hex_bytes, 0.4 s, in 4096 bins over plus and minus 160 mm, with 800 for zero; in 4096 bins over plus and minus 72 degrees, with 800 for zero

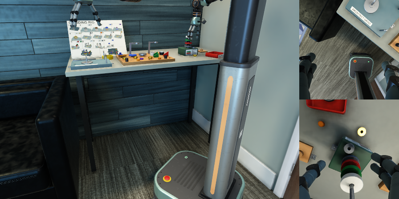R 339 139 1539, -5 100 5, -66 0 -75, 90, tips 0 -56 146, 12 51 147, -12 51 147. L -309 18 1005, 0 100 0, 62 0 79, 126, tips 0 75 145, 12 -74 147, -12 -74 147. Base. Camera 1124, 0 39 92, 100 1 0

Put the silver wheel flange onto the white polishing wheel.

8697F9A2D7F97EF7BB85E80087E7DF80073272F8007327308057FE803800800800000800800800800800800800800800800800800
